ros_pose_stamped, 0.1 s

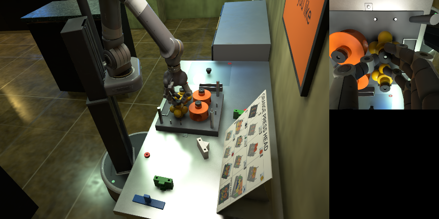R 336 -245 137, 1 0 -100, -90 43 0, 23, tips 0 -22 175, 30 8 173, 0 25 179, -30 8 173. Base. Camera 252 -1197 863, 1 78 -63, 98 -12 -14
pose: {position: {x: 0.3365, y: -0.2449, z: 0.1374}, orientation: {x: -0.534, y: 0.846, z: 0.000, w: 0.003}}
gripper: {position: 0.0232}
thumb: {thumb_x: 0.0000, thumb_y: -0.0218, thumb_z: 0.1751}
index: {index_x: 0.0303, index_y: 0.0082, index_z: 0.1734}
middle: {middle_x: 0.0000, middle_y: 0.0247, middle_z: 0.1789}
ring: {ring_x: -0.0303, ring_y: 0.0080, ring_z: 0.1735}
base: {forward: 0.0000, left: 0.0000, turn_left: 0.000}

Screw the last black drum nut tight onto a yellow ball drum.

pose: {position: {x: 0.3305, y: -0.2485, z: 0.1373}, orientation: {x: -0.528, y: 0.849, z: 0.001, w: 0.002}}
gripper: {position: 0.0081}
thumb: {thumb_x: 0.0000, thumb_y: -0.0108, thumb_z: 0.1710}
index: {index_x: 0.0303, index_y: 0.0088, index_z: 0.1735}
middle: {middle_x: 0.0000, middle_y: 0.0167, middle_z: 0.1769}
ring: {ring_x: -0.0303, ring_y: 0.0081, ring_z: 0.1734}
base: {forward: -0.0001, left: 0.0000, turn_left: 0.000}
